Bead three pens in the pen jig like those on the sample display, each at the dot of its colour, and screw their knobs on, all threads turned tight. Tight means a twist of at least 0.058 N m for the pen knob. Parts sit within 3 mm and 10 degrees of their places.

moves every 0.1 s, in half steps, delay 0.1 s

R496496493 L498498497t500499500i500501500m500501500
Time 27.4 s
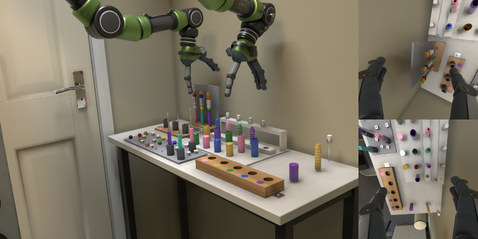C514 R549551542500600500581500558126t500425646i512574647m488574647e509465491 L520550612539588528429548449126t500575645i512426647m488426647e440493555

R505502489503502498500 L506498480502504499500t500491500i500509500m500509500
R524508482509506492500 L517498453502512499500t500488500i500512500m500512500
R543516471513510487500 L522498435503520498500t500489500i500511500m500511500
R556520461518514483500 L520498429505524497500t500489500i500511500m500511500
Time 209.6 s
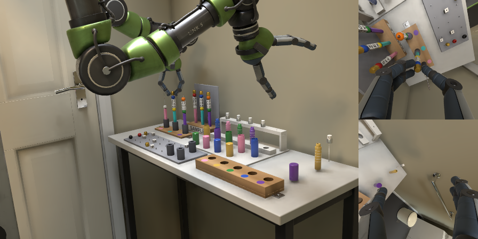C514 R567531483577558526561421495126t500425646i512574647m488574647e460519441 L488563625500600500400500493013t500516646i512486647m488486647e441483573

hold
hold
L498498497500502500500t500495500i500505500m500504500
L498498497500504500500t500494500m500505500
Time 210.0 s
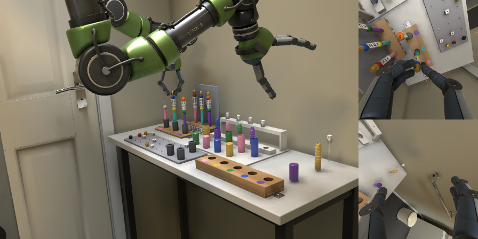C514 R567531483577558526561421495126t500425646i512574647m488574647e460519441 L488563624500600500400500492012t500515646i512486647m488486647e441483573

L498498497500506500500t500494500i500506500m500505500
L498498497500512500500i500503500m500505500
L497498499502532499500t500500499i500501499m500505500
L498498501502558499500t500497498i500503498m500501499
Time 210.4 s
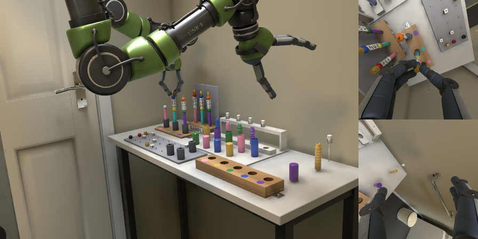C514 R567531483577558526561421495126t500425646i512574647m488574647e460519441 L489563624500600500400500498004t500511646i512489648m488491647e441484572

L498500504499592498500t500493497i500506498m500503498
L501498504500618500500t500491497i500507498m500503498
L499498503500634500500
L498498501503640501500t500492497i500507497m500505498
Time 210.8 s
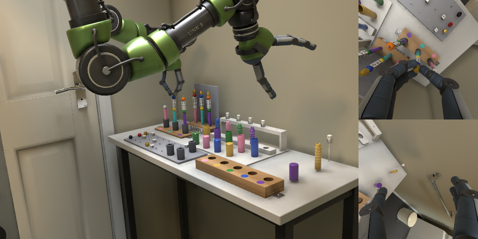C514 R567531483577558526561421495126t500425646i512574647m488574647e460519441 L489563625501600499416501554002t500510645i512489647m488491646e435494565

L498498501503640501500t500492497i500508497
L498498501503640501500t500491496i500509496m500506497
L500498500502640499500
L498498501502642499500m500505498
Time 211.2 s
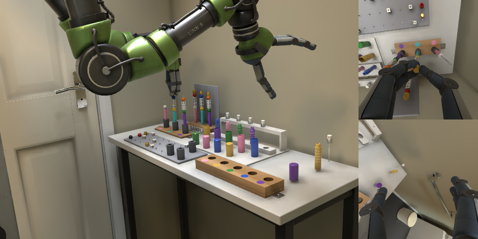C514 R567531483577558526561421495126t500425646i512574647m488574647e460519441 L489563625500600499479501598000t500509645i512490647m488493645e424505557

L499498498502642499500m500503499
L500498500503634498500
L500496500503596498500
L499496503503554498500
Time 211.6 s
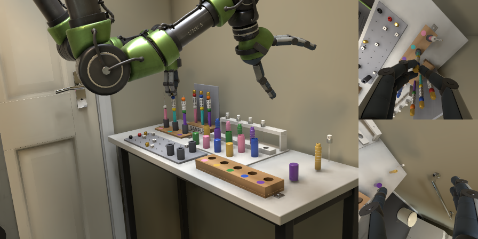C514 R567531483577558526561421495126t500425646i512574647m488574647e460519441 L490563625500600499550501586000t500509645i512490647m488494645e415510554

hold
L497498499
hold
hold
L496498498500480500500t500496498i500505498m500501499
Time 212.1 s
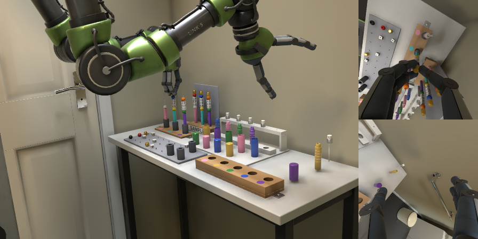C514 R567531483577558526561421495126t500425646i512574647m488574647e460519441 L490563625500600500558500582000t500509645i512490647m488494645e414510554

L494500499500456500500t500499500i500500501m500501500
L494500499498418501500t500502500i500498500m500498500
L496500501498386501500t500503500i500497500m500497500
L497498499500364500500t500504500i500496499m500496500
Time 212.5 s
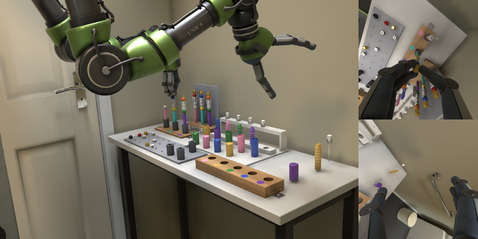C514 R567531483577558526561421495126t500425646i512574647m488574647e460519441 L489563625500600500541500591002t500510645i512488648m488493646e415509554

L497498499502354499500m500496500
L497496499503352501500t500502500i500497500
L496496501501350502500t500502500i500499500m500497500
L494496499501350502500i500501500m500498501
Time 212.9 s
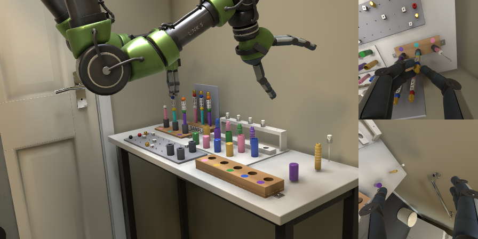C514 R567531483577558526561421495126t500425646i512574647m488574647e460519441 L489564625501600499465501594010t500514645i512485647m488489646e425504558

L495496496501350502500m500498501
L495496496501352502500
L495494496499360503500
L493494497499398503500m500499500
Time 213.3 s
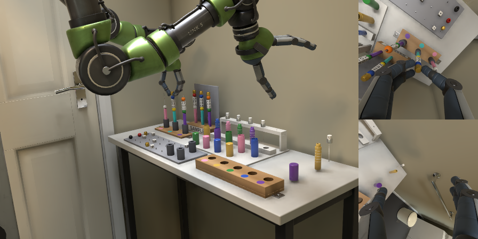C514 R567531483577558526561421495126t500425646i512574647m488574647e460519441 L489564625501600500404501526012t500515645i512485647m488486646e439488570

hold
hold
L496498498500494500500
hold
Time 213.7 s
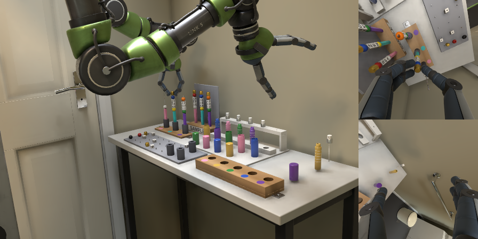C514 R567531483577558526561421495126t500425646i512574647m488574647e460519441 L488563625500600500400500492013t500515645i512485647m488486646e441483573

hold
hold
L498498497499502498500t500495500i500505500m500505500
L497496495499504498500
